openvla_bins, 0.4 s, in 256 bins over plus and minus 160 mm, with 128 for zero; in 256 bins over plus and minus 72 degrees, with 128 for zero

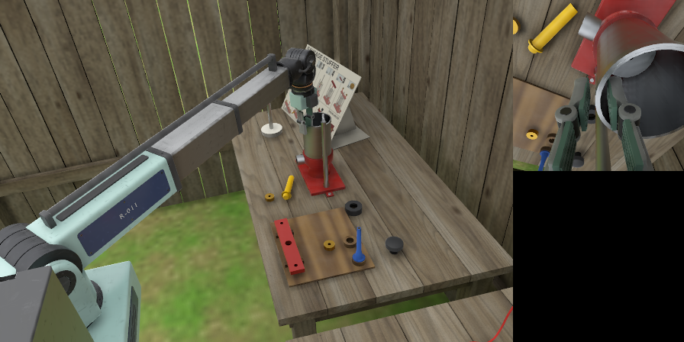R 160 -140 1428, 14 80 59, 75 -47 46, 17. Base. Camera 936, -13 -81 -57

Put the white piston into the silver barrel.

127 123 125 128 128 128 50 128 128 128
